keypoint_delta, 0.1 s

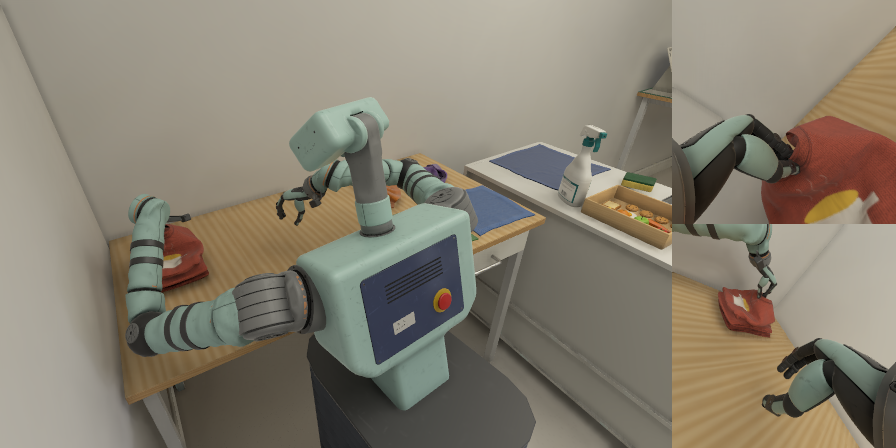R -154 586 931, -23 97 1, -87 -21 44, 35, tips 13 16 104, 18 63 105, 3 63 105. L -524 616 919, -14 97 21, 51 25 -82, 1, tips 12 -28 105, 18 -40 105, 4 -42 106. Base. Camera 1523, -2 55 84, 100 4 0

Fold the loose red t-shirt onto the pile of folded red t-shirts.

Rt500500500m500500500 L505494491495499506499501498t506463480i496523487m500512492 B500500500
